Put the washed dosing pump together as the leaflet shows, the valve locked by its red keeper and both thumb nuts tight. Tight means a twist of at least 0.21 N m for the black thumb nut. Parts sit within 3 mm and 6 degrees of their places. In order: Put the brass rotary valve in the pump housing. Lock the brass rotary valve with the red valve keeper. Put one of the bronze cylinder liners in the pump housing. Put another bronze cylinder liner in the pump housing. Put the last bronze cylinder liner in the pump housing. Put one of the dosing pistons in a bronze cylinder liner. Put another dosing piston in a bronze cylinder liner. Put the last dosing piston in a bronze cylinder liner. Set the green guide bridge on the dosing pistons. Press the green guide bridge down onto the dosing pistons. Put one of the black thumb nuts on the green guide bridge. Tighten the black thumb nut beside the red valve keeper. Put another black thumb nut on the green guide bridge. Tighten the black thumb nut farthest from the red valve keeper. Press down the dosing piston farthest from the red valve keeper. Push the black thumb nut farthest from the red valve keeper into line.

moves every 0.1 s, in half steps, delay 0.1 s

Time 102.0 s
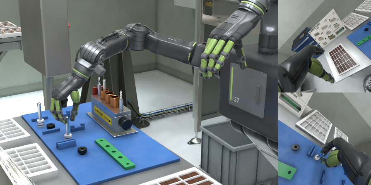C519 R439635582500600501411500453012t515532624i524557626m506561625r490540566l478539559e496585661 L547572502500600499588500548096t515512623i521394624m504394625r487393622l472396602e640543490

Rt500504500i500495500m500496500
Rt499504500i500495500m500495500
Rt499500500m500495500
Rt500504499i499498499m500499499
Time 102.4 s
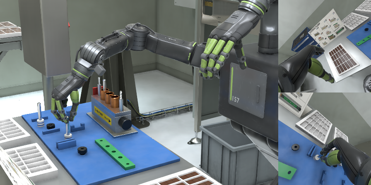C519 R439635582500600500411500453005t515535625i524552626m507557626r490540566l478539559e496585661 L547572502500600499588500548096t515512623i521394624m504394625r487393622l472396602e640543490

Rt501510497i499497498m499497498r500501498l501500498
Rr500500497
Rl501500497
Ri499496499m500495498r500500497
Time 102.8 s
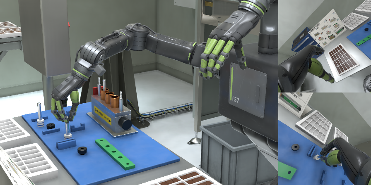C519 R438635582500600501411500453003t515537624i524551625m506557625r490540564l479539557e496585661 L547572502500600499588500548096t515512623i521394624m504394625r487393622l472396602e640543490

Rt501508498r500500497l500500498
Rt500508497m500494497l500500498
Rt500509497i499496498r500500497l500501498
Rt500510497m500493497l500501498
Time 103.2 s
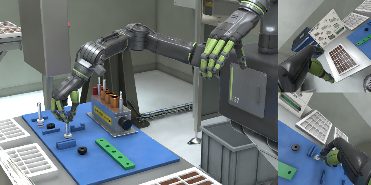C519 R439635582500600501411500453002t516537624i524551625m506557625r490540561l479539555e496585661 L547572502500600499588500548096t515512623i521394624m504394625r487393622l472396602e640543490

Rr500501497l500501498
Rl500501498
R502498499i499496499l500501498
Rt500510496r499501499
Rr499501499l500501499
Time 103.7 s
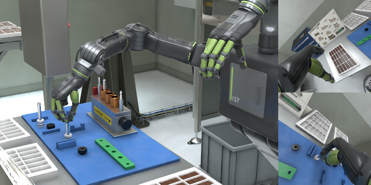C519 R438635582500600500411500453001t516537624i524550625m506557625r490541557l478541552e496585661 L547572502500600499588500548096t515512623i521394624m504394625r487393622l472396602e640543490

Rt500511497
R502484501t500511497m500492497r500501499
R505462503t500512496r500502499
R521442521m499492496
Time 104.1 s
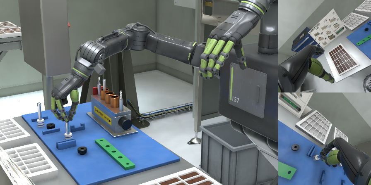C519 R438633582500600500411500454001t516537624i524550625m507557626r490542556l478542551e496585661 L547572502500600499588500548096t515512623i521394624m504394625r487393622l472396602e640543490

R546432551e531478556
R565426573
R573426579500502500500
R573428579
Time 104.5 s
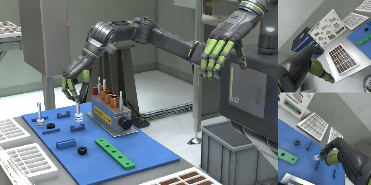C519 R449619593500600500411500454000t516538624i524550625m505557625r490543556l478542551e501581671 L547572502500600499588500548096t515512623i521394624m504394625r487393622l472396602e640543490

R570430578
R571436580
R576444582t499510497m500491496
R563466567
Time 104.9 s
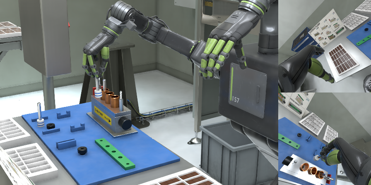C519 R464604611499600499411499454000t516538624i524549625m505557625r490543556l478542551e511584686 L547572502500600499588500548096t515512623i521394624m504394625r487393622l472396602e640543490

R536496539
R515512515502500499500
hold
hold
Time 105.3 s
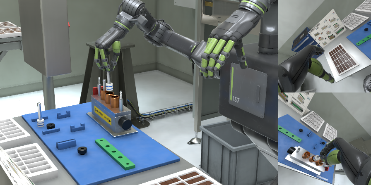C519 R471604618499600500411499454000t516538624i524549625m505557625r490543556l478542551e517588693 L547572502500600499588500548096t515512623i521394624m504394625r487393622l472396602e640543490

Rt498511496
hold
hold
R504500499501500502500
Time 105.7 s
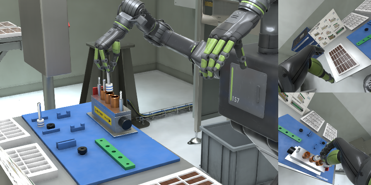C519 R471604618500600500411500454000t516538624i524549625m505557625r490543556l478542551e517588693 L547572502500600499588500548096t515512623i521394624m504394625r487393622l472396602e640543490

R508504498500500506500
R508506500498500509500
R506508500
R502508499
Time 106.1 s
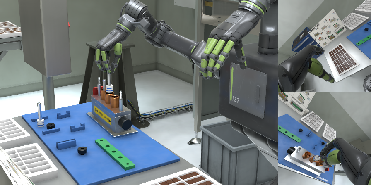C519 R472605618495600499411496454000t516538624i524549625m505557626r490543556l478542551e518590694 L547572502500600499588500548096t515512623i521394624m504394625r487393622l472396602e640543490

R501508498
R501510498
R502510499
R502510499
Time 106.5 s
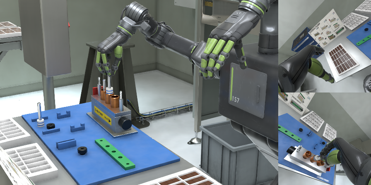C519 R472608618495600499411496454000t516538624i524549625m505557625r490543556l478542551e518591695 L547572502500600499588500548096t515512623i521394624m504394625r487393622l472396602e640543491

R502508499t497510496m500490495
R500508500
R500508500
R501510498
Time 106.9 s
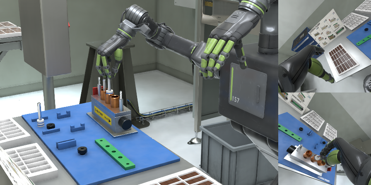C519 R472610618495600499411496454000t515538624i524549625m506557625r490543556l478542551e519592695 L547572502500600499588500548096t515512623i521394624m504394625r487393622l472396602e640543491

R501510498
R502508499
R502508499
R501508498
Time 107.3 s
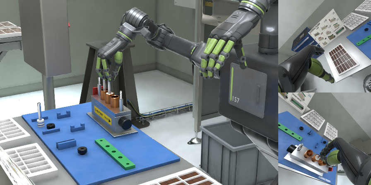C519 R472612618495600499411496454000t515538624i524549625m506557625r490543556l478542551e519593696 L547572502500600499588500548096t515512623i521394624m504394625r487393622l472396602e640543490

R501508498
R502508499t498511496i499499499m500491495
R502510499
R502510499
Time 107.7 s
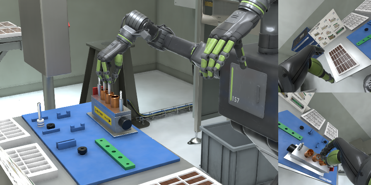C519 R472615618495600499411496454000t515538624i523549625m506557625r490543556l478542551e519594696 L547572502500600499588500548096t515512623i521394624m504394625r487393622l472396602e640543490

R500508500
R500508500
R501510498
R501510498
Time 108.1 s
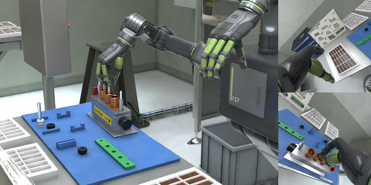C519 R472617618495600499411496454000t515538624i523549624m506557625r490543556l478542551e520595697 L547572502500600499588500548096t515512623i521394624m504394625r487393622l472396602e640543490

R501508498
R502506499
hold
R499498498
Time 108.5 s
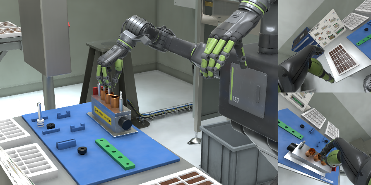C519 R472619618495600499411495454000t515538624i523549624m506557625r490543556l478542551e520596697 L547572502500600499588500548096t515512623i521394624m504394625r487393622l472396602e640543490

R499498498
hold
hold
hold
hold
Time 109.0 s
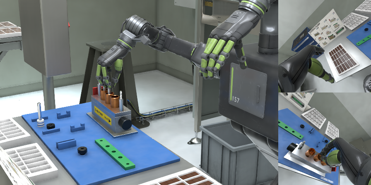C519 R472619618495600499411496454000t515538624i523549624m506557625r490543556l478542551e520595697 L547572502500600499588500548096t515512623i521394624m504394625r487393622l472396602e640543490

Rt498509497i500499500m500492496
Rt499504499m500496499
Rt500499500i500501500m500501500
Rt500497500i500503500m500503500
R502500499t500495500i501505500m500505500
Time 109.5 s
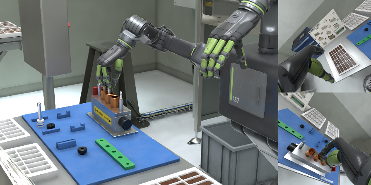C519 R472619618495600499411496454001t515538624i524549625m506558626r490543556l478542551e520595697 L547572502500600499588500548096t515512623i521394624m504394625r487393622l472396602e640543490

Rt500485500i501518501m500514500r500498503l501498502
Rt500485500i500523500m500516499r500499503l500499503
Ri500518500m500510499r500498507l501498505
Rt500495500i499509500m500503500r500500504l500499503
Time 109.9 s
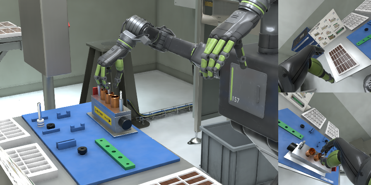C519 R472619618495600499411496454027t515526624i524565625m506571625r490542558l478541552e520596697 L547572502500600499588500548096t515512623i521394624m504394625r487393622l472396602e640543490

Rl501498503
Rr500500502l501499503
hold
Rr500500502l500500502
R501492498r500500502
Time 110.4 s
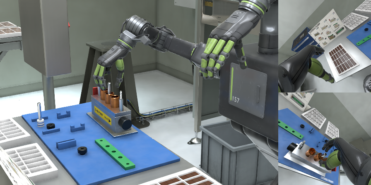C519 R472619618495600499411496454038t515521624i524574625m506574625r490541563l479539558e520596697 L547572502500600499588500548096t515512623i521394624m504394625r487393622l472396602e640543490

R501486498l500500501
R498468499r500499501l500500501
R489450499r500499501
R457460496
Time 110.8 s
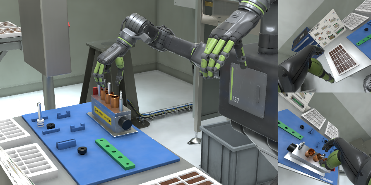C519 R472616618495600499411496454038t515521624i523574625m506574625r490541565l479539559e519594696 L547572502500600499588500548096t515512623i521394624m504394625r487393622l472396602e640543490

R418486490501500498500
R397510490
R393524489499500498500
R395530491499498498500e468484461
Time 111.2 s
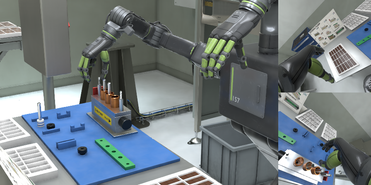C519 R456612617497600500411497454038t515521624i523574625m506574625r490540566l478539559e513590690 L547572502500600499588500548096t515512623i521394624m504394625r487393622l472396602e640543491

R395530491
R397528490500500500500
R397530490
R395530491500500500500
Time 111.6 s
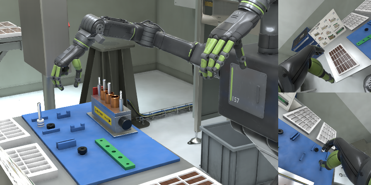C519 R433618615499600500411499454038t515521624i523574625m506574625r490540566l478539559e505587680 L547572502500600499588500548096t515512623i521394624m504394625r487393622l472396602e640543491

R397530490500500500500
R421524492498500501500
R451512495498500501500
R479504500
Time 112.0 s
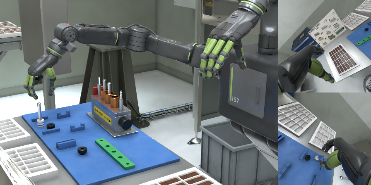C519 R412625614501600500411501453038t515521624i523574625m506574625r490540566l478539559e496588664 L547572502500600499588500548096t515512623i521394624m504394625r487393622l472396602e640543491

hold
hold
hold
hold
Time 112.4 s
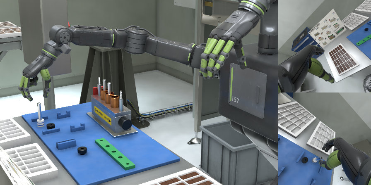C519 R409626614500600500411500454038t515521624i523574625m506574625r490540566l478539559e495589661 L547572502500600499588500548096t515512623i521394624m504394625r487393622l472396602e640543491

R501508504t500503500i500497500m500496500
R503520510t500504500i500496500m500495500e503502510
R503528512i500496500m500495500
R503528510t500504500i500496500m500495500
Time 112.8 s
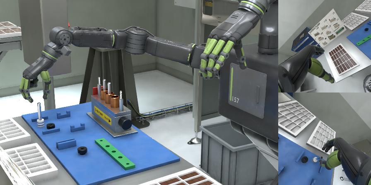C519 R409628615500600500411500454033t515523624i523571625m506571625r490540566l478539559e495589662 L547572502500600499588500548096t515512623i521394624m504394625r487393622l472396602e640543491

R503526503i500496500m500495500
R502520499t500503500i500496500m500495500
R502510499t500503500i500496500m500495500
Rt500503500i500496500m500495500
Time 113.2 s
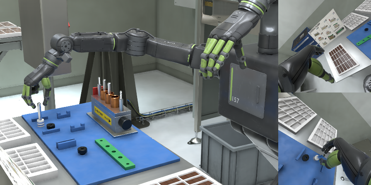C519 R409634616500600500411500454024t515526624i523567625m506565625r490540566l478539559e496592664 L547572502500600499588500548096t515512623i521394624m504394625r487393622l472396602e640543491

Rt500503500i500496500m500495500
Rt500504500i500495500m500495500
Rt500504500i500495500m500495500
Rt500504500i500495500m500495500
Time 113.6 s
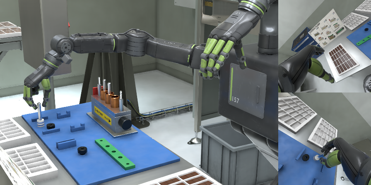C519 R409635616500600500411500454016t515530624i524562625m506559625r490540566l478539559e496592664 L547572502500600499588500548096t515512623i521394624m504394625r487393622l472396602e640543491

Rt500504500i500495500m500495500
R504498499t500504500i500495500m500494500
Rt500499500i500495500m500500499
Ri500495500
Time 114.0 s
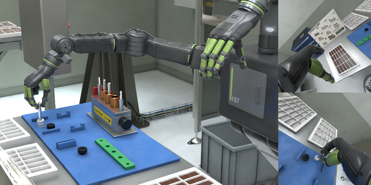C519 R409635616500600500411500454007t515533624i524556625m506554626r490540566l478539559e496592664 L547572502500600499588500548096t515512623i521394624m504394625r487393622l472396602e640543491

Rt500506498i500499499m500496498
Rt500511497i499498498m500494498r500500497l501501498
Rt501512497m500494498
Rt500510498r500500497l501501497
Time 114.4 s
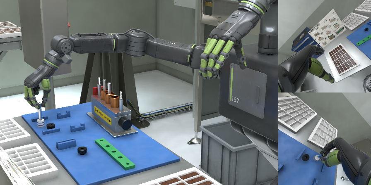C519 R409635616500600500411500454005t516534624i524553625m507553625r490540565l479539559e496592664 L547572502500600499588500548096t515512623i521394624m504394625r487393622l472396602e640543491

Rt500509498i499497499m499494498r500500497l501500497
Rr500500497
R502494499m499494497r500500497l500500498
R504476499r500500497l500500498
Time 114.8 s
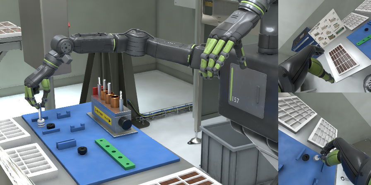C519 R409635616500600500411500454004t516535624i523554625m506553626r490540561l479540555e496592664 L547572502500600499588500548096t515512623i521394624m504394625r487393622l472396602e640543491

R512454499
R544440496t499508497r500501497l500501498
R581436493502500501500
R600438492t499510497i499496499m500493497l500501498
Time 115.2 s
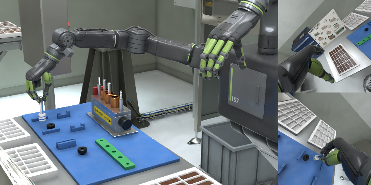C519 R413628615500600500411500454004t516535624i523554625m506553625r490540558l479540553e497589667 L547572502500600499588500548096t515512623i521394624m504394625r487393622l472396602e640543491

R604440491t499512496i499495498r499501499e536484554
R603442489m499492496l500501499e534482544
R601446490499502498500r500501499
R603446489r500502499
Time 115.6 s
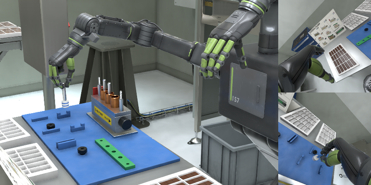C519 R434615613499600500412499453003t516535624i523553625m507553626r490541557l478541551e505585679 L547572502500600499588500548096t515512623i521394624m504394625r487393622l472396602e640543491

R603444489
R605442489
R605448489502500499500
R605470489
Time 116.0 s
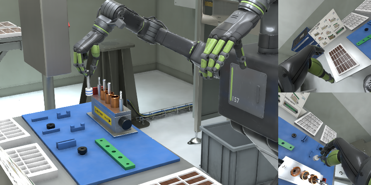C519 R456603611500600499411499454003t516535624i523553625m506553625r490543556l478542551e510584684 L547572502500600499588500548096t515512623i521394624m504394625r487393622l472396602e640543490

R597494489e517492516
R565514494
R528524496
R508518498
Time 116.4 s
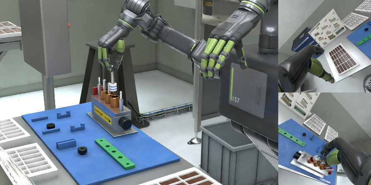C519 R475601608499600500411499454003t516535624i523553625m506553625r490543556l478542551e513583688 L547572502500600499588500548096t515512623i521394624m504394625r487393622l472396602e640543491

hold
hold
hold
hold
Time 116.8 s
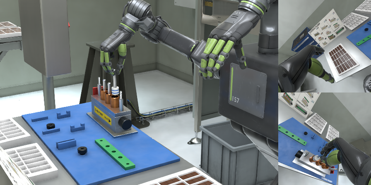C519 R476603608500600500411500454003t516535624i523553625m506553625r490543556l478542551e513584688 L547572502500600499588500548096t515512623i521394624m504394625r487393622l472396602e640543491

R502498499t498511497i499497499m500492496
hold
R501500498
hold
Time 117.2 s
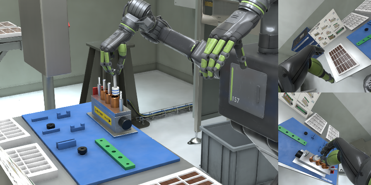C519 R476604608500600500411500454003t516535624i523554625m506553625r490543556l478542551e513584688 L547572502500600499588500548096t515512623i521394624m504394625r487393622l472396602e640543491

hold
hold
R500500500501500502500
R501504502502500506500
R501508502502500506500
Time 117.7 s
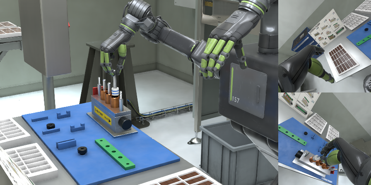C519 R476604608499600500411499454003t516535624i523554625m506553626r490543556l478542551e513584688 L547572502500600499588500548096t515512623i521394624m504394625r487393622l472396602e640543491

R500508500
R500508500
R502510499t497512496i500497499m499491495
R502510499
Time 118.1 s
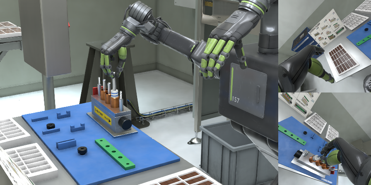C519 R476606608497600501411498454003t516535624i523554625m506553626r490543556l478542551e513585689 L547572502500600499588500548096t515512623i521394624m504394625r487393622l472396602e640543491

R502508499
R502508499
R500510500
R500510500
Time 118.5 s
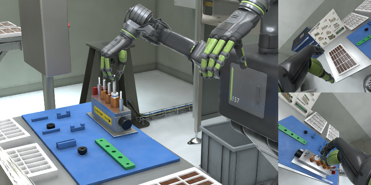C519 R476609608497600501411498454003t515535624i524553625m506553625r490543556l478542551e514586689 L547572502500600499588500548096t515512623i521394624m504394625r487393622l472396602e640543491

R502508499
R502508499
R502508499
R502508499
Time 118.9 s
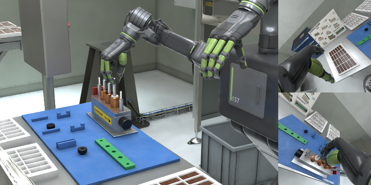C519 R476611608497600501411498454003t515535624i524553625m506553625r490543556l478542551e514587690 L547572502500600499588500548096t515512623i521394624m504394625r487393622l472396602e640543491

R501508498
R499510498
R500510500
R502508499t498511496m499490494
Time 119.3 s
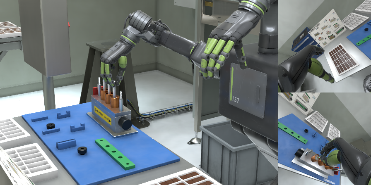C519 R476614608497600501411498454003t515535624i524553625m506553625r490543556l478542551e514588690 L547572502500600499588500548096t515512623i521394624m504394625r487393622l472396602e640543491

R502508499
R502510499
R502510499
R500508500
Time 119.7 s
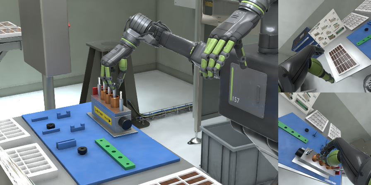C519 R476616608497600501411498454002t515536624i524553625m505552625r490543556l478542551e514589691 L547572502500600499588500548096t515512623i521394624m504394625r487393622l472396602e640543491

R500508500
R502510499
R502510499
R502506499
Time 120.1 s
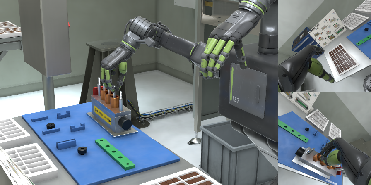C519 R476619608497600501411498454002t515536624i524553625m505552625r490543556l478542551e514590691 L547572502500600499588500548096t515512623i521394624m504394625r487393622l472396602e640543491

R500498500
R500498500500500500500
hold
hold
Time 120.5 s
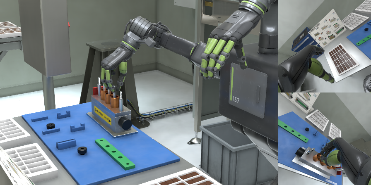C519 R476619608497600501411497454002t515536624i524553625m505552625r490543556l478542551e514590691 L547572502500600499588500548096t515512623i521394624m504394625r487393622l472396602e640543491

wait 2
Rt497509497i499499500m501491496
Rt499504499i500499500m500496498
Rt500499500i500501500m499500500
Rt500498500i500502500m499502500
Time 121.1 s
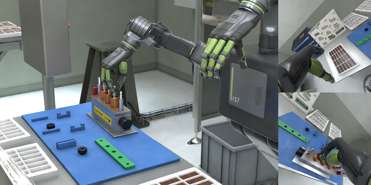C519 R476618608497600501411497454003t516535624i523553625m506553625r490543556l478542551e515590691 L547572502500600499588500548096t515512623i521394624m504394625r487393622l472396602e640543491

Rt500496500i500505500m499504500
Rt500487500i502516500m500517500r500499502l500499501
Rt499475500i500524500m501530499r500500504l500499503
Rt499479500i500525500m502525500r500499504l500499503
